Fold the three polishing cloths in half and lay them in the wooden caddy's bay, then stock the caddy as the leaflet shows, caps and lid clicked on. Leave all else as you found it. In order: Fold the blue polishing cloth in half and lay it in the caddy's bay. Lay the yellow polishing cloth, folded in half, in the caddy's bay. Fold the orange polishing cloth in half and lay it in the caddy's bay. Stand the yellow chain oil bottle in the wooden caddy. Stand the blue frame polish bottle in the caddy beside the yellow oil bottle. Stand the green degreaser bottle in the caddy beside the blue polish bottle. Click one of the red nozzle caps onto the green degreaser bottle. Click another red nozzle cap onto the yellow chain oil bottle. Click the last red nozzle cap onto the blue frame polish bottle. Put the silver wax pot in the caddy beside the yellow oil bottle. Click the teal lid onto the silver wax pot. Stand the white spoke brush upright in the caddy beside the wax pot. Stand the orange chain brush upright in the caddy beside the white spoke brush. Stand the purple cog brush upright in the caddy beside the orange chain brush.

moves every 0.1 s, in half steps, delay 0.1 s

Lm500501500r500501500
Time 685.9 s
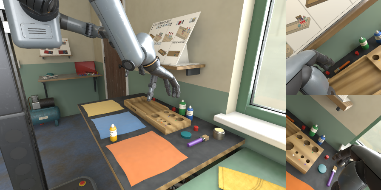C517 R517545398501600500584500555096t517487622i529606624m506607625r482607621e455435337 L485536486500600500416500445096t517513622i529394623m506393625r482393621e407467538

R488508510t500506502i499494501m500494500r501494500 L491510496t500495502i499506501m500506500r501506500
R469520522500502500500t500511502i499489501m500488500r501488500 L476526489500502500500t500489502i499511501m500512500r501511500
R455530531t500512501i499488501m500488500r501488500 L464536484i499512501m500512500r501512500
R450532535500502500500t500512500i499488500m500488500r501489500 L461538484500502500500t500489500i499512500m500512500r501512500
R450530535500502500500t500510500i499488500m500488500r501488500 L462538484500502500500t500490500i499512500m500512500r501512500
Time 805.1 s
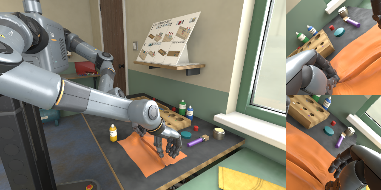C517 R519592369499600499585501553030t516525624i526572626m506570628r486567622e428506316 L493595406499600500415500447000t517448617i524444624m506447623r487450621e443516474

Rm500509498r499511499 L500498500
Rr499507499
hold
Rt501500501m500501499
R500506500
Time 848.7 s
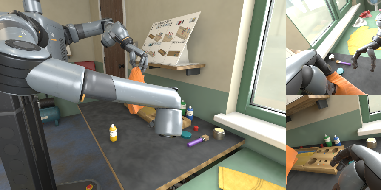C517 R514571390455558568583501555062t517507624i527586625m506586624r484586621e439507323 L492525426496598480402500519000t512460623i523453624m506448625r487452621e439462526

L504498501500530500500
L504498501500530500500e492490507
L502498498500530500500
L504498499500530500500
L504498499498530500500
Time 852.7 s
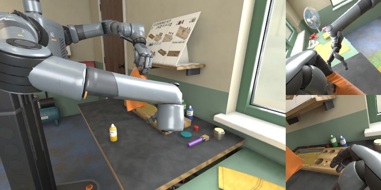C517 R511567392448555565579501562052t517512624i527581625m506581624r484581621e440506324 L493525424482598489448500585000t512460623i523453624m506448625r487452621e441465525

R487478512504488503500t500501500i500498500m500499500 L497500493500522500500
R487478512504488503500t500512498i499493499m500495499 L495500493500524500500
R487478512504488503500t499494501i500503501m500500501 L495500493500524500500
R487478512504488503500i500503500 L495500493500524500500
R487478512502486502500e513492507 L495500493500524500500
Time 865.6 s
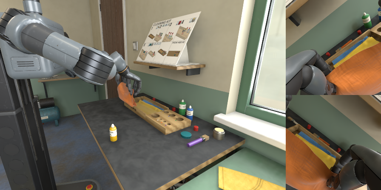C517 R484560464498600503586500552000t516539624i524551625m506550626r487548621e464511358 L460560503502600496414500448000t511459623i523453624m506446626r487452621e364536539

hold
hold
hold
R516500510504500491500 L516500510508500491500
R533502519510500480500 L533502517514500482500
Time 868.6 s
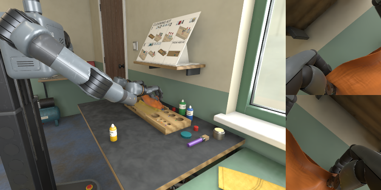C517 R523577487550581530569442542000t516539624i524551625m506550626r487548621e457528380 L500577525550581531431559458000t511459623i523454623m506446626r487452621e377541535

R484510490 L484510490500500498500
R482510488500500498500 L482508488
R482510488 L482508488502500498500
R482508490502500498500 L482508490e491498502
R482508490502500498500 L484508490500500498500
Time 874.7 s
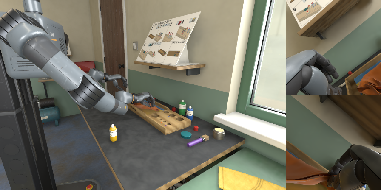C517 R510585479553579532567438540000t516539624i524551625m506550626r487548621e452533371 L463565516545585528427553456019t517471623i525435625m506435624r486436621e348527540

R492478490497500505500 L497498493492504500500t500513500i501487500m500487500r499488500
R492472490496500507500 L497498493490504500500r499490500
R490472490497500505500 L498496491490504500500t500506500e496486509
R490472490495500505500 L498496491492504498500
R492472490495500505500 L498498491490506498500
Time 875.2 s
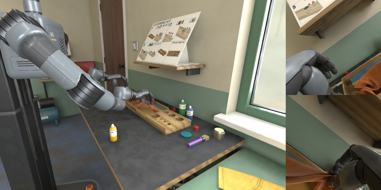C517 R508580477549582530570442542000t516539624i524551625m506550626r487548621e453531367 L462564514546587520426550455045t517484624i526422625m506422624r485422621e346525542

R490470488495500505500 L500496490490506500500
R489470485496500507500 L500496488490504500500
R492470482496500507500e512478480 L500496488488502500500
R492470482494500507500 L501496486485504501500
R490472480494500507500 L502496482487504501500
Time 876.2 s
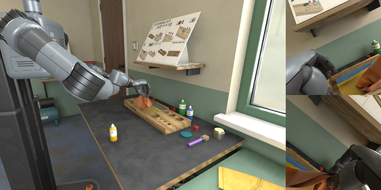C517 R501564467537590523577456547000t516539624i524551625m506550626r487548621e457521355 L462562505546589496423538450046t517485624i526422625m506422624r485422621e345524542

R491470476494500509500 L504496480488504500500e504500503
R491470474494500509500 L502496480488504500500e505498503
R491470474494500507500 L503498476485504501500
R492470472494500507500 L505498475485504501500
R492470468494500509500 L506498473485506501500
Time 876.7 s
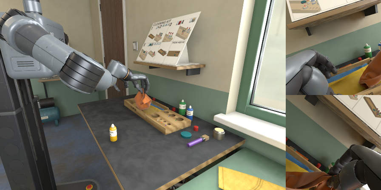C517 R498556460530593519580464549000t516539624i524551625m506550626r487548621e458513349 L463562499546587483420531448046t517485624i526422625m506422624r485422621e346524542

R495470466494502509500 L506500471484506501500
R495468466494500509500 L508502469484506501500
R495468466494500509500 L508502469486508499500
R495470464494500509500 L509502467485508501500
R496470462494500509500 L509502467484508501500e514508501
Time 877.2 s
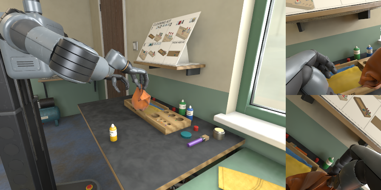C517 R496548452523596514582473550000t516539624i524551625m506550626r487548621e457505341 L465562491544584469418524449046t517485624i526422625m506422624r485422621e348527541

R498470463494500509500 L509502467484508501500e514508501
R498470463494500509500 L509504467484506501500e513510497
R498470463494500509500 L511504468485506501500
R498472463494498509500 L511506468485508501500
R500474463492490509500 L511506466485508501500
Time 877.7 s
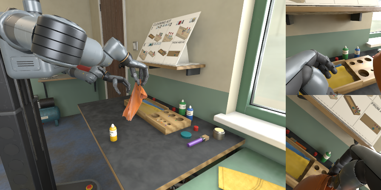C517 R495539440514599509584483551000t516540624i524551625m506550626r487548621e454494333 L468562480540579453414515452046t517485624i526422625m506422624r485422621e352530540

R500472461492480509500 L513506466485508501500
R500472461494476507500 L515508466485508503500
R502474460494474507500 L514508464485510503500
R502474460492474507500 L516508464485510503500
R502474462492476507500 L515508466485508503500e529510500
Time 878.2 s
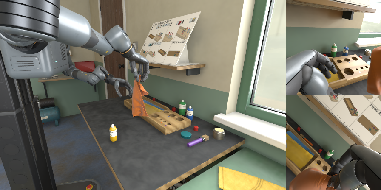C517 R494532429506600504575492566000t516540624i524551625m506550626r487548621e446481324 L471564470534572439410507458046t517485624i526422625m506422624r485422621e358534539

R502474462494476507500 L515508466485508503500e529510500
R501476464494478507500 L515510468485508503500e527510497
R501484478497486505500 L510504480
hold
hold
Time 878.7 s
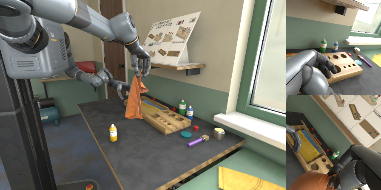C517 R494526420500600500560500580000t516540624i524551625m506550626r487548621e439471320 L475566461528564429407500464046t517485624i526422625m506422624r485422621e365537538

hold
hold
hold
hold
hold
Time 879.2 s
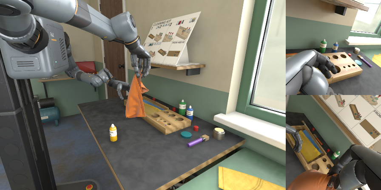C517 R494526420500600500560500580000t516540624i524551625m506550626r487548621e439471320 L475566461528564429407500463046t517485624i526422625m506422624r485422621e365537538

hold
hold
hold
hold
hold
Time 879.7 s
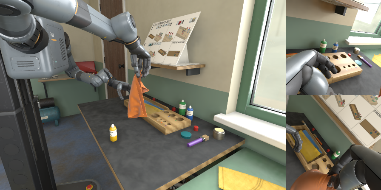C517 R494526420500600500560500580000t516540624i524551625m506550626r487548621e439471320 L475566461528564429407500463046t517485624i526422625m506422624r485422621e365537538

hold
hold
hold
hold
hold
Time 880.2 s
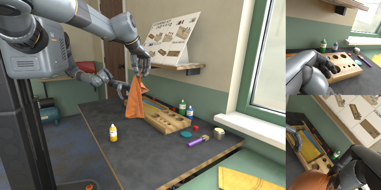C517 R494526420500600500560500580000t516540624i524551625m506550626r487548621e439471320 L475566461528564429407500463046t517485624i526422625m506422624r485422621e365537538

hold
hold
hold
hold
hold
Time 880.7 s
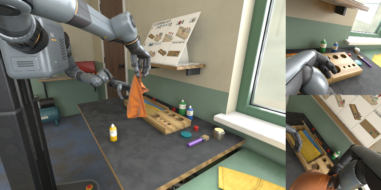C517 R494526420500600500560500580000t516540624i524551625m506550626r487548621e439471320 L475566461528564429407500463046t517485624i526422625m506422624r485422621e365537538

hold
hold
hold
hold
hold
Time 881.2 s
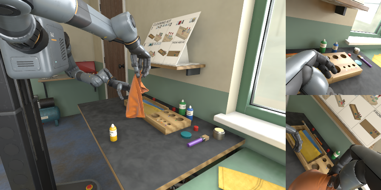C517 R494526420500600500560500580000t516540624i524551625m506550626r487548621e439471320 L475566461528564429407500463046t517485624i526422625m506422624r485422621e365537538

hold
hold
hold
R500500500500512500500 L496500497498496500500
R500500498500526500500 L493498494498492500500
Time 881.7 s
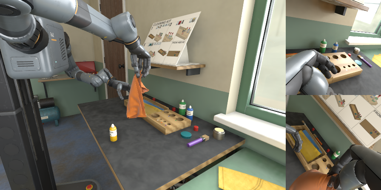C517 R494526420500600500560500580000t516540624i524551625m506550626r487548621e439471320 L475566461528564429407500463046t517485624i526422625m506422624r485422621e365537538

R500498498500530500500e503496505 L491496492500490500500
R500498500498530500500 L493496492500490498500
R500500500498530498500 L493498494498490498500
R502500500500530500500 L493498494498490500500
R502500500500530500500 L493496492500490500500
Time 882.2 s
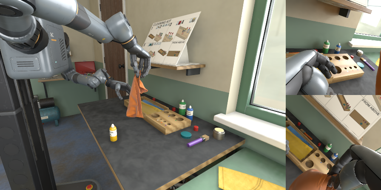C517 R494526419500600500579500561000t516540624i524551625m506550626r487548621e440472320 L473565460535563431411500455046t517485624i526422625m506422624r485422621e360541531

R500500500500530500500 L493496492500490500500
R500500498500530500500 L493496492498490500500
R500498500500530500500 L493498492498490500500
R502498500500530500500 L495498493500490500500
R502500500500530500500 L496496491500490500500
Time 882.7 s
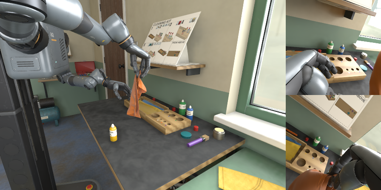C517 R495526419500600500593500536000t516540624i524551625m506550626r487548621e444474323 L471564458541563434415500447046t517485624i526422625m506422624r485422621e355545524

R502500498498532500500 L496496491498490500500
R500500500498532500500 L496496491498490498500
R500500500500530500500 L494498491500490498500
R500502500500530500500 L494498489500490500500
R500500500498530500500 L496496489498490500500
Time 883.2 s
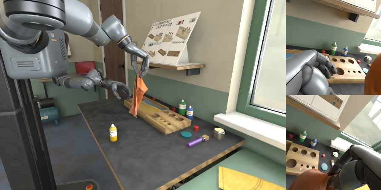C517 R495526419500600500600500507000t516540624i524551625m506550626r487548621e450477327 L470564456548562438421500439046t517485624i526422625m506422624r485422621e352549516

R500500500498530500500 L496496489498490500500
R502500500500530500500e521500525 L496496489498490500500
R502500500500530500500 L496496489498490498500
R500500498500530500500 L496498489500490498500
R500500500500530500500 L496498489500490500500
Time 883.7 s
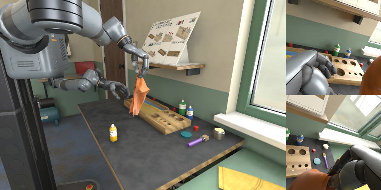C517 R496526419500600500597500478000t516540624i524552625m506550626r487548621e456479334 L470562453555561442427500431046t517485624i526422625m506422624r485422621e349551507

R502498500500530500500 L499496487498490500500
R502500500498530502500 L499496485498490500500
R500500500498530502500e519490528 L499496485500490500500e503504476
R500500500500532500500e515474526 L499496485500490500500
R500500500500532500500e514472523 L499496485498490498500
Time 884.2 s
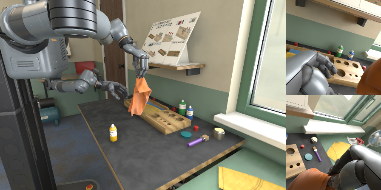C517 R496526419499600500587500451000t516540624i524552625m506550626r487548621e461479341 L469562450560560448434500424046t517485624i526422625m506422624r485422621e348552499

R500500498500530500500e511474525 L499498485498490498500
R502498498500530500500e511474527 L499498484500490500500
R502500500500530500500e511476527 L499496484500490500500
R500500500498530500500e509472526 L501496484500490500500e510504482
R500500500498530500500e507472526 L499496484498490500500e515506489
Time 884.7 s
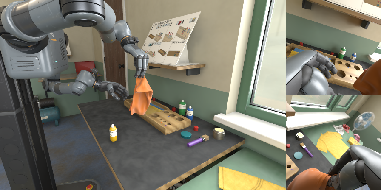C517 R496526419500600500569500427000t516540624i524552625m506550626r487548621e465472348 L469561446566560454442500418046t517485624i526422625m506422624r485422621e349553492

R502498500500530500500e505472524 L499496484498490498500e518506492
R500498500500530502500e503472523 L501496484500490498500e520506492
R500500498500530502500e503472523 L502496482500490500500e522506490
R502500498500530500500e501472523 L502496482498490500500e523506488
R502500500500530500500e501472525 L502498482500490500500e523506488
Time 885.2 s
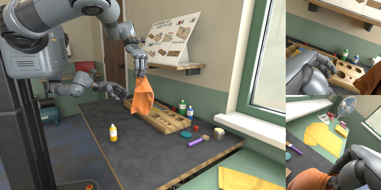C517 R496526418500600500545500411000t516540624i524551625m506550626r487548621e466464354 L469560442570559460451500413046t517485624i526422625m506422624r485422621e354555489

R500500500500532500500e501472525 L502496482500490498500e523506486
R500500498500532500500e499472522 L502496480500490498500e518504481
R500500500500530500500e496464528 L502496480498490500500
R500500502500528502500e482418549 L502496480498490500500
R498500500498528502500e459380577 L502496482500490500500
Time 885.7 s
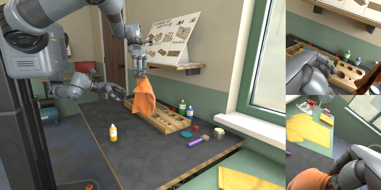C517 R496526419500600500517500401000t516540624i524551625m506550626r487548621e466456361 L470559437575558467460500408046t517485624i526422625m506422624r485422621e359556484

R500496498498530500500e452390584 L501496484500490500500
R502494498500530498500e458424573 L501496484500492498500
R505494497500520498500e475460544 L500496488500494498500
L501500494500498500500
hold
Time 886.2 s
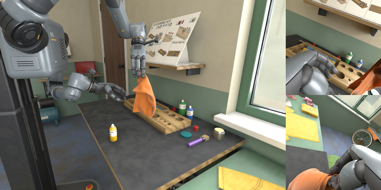C517 R497526419500600500492500400000t515540624i524551625m506550626r487548621e457433379 L471558433578557474468500405046t517485624i526422625m506422624r485422621e362556477

L500500500
hold
hold
hold
hold
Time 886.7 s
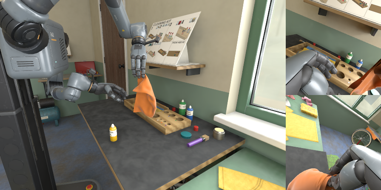C517 R497526418500600500492500400000t515540624i524551625m506550626r487548621e457433380 L471558433578557474468500405046t517485624i526422625m506422624r485422621e362556477

hold
hold
hold
hold
hold
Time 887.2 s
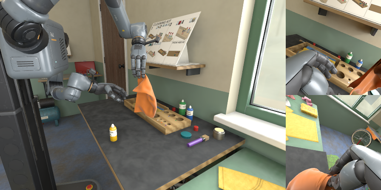C517 R497526418500600500492500400000t515540624i524551625m506550626r487548621e457433380 L471558433578557474468500405046t517485624i526422625m506422624r485422621e362556477

hold
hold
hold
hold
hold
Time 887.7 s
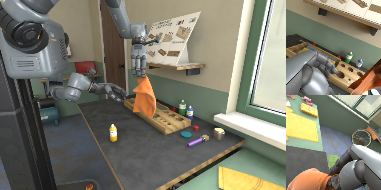C517 R497526418500600500492500400000t515540624i524551625m506550626r487548621e457433380 L471558433578557474468500405046t517485624i526422625m506422624r485422621e362556477

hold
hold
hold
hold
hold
